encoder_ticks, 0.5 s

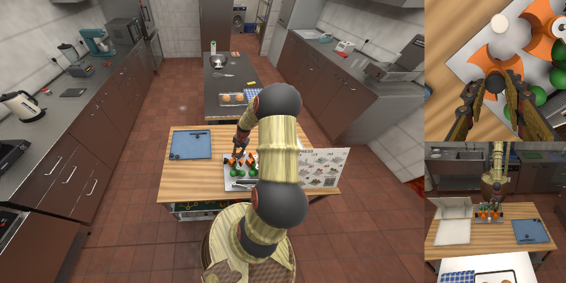R joints 28 11 39 98 1 33 -147, 474 -233 965, 0 1 -100, -88 -48 0, 30. Torso joints 306. Base. Camera 46 158 1792, 57 -26 -78, -42 -91 0
2367,2172,2489,3160,2055,2419,374,30,306,0,0,2048

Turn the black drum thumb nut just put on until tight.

2367,2171,2489,3163,2051,2414,1101,0,306,0,0,2048
